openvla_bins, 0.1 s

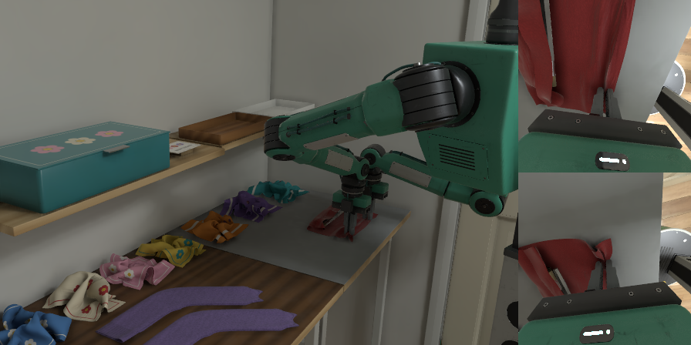R 367 145 1851, -3 96 29, 84 18 -51, 8. L 284 183 1722, -2 96 29, 84 17 -51, 6. Base. Camera 689, 3 -95 -30

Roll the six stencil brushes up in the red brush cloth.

128 128 128 128 128 128 14 128 128 128 128 128 127 2 128 128 128
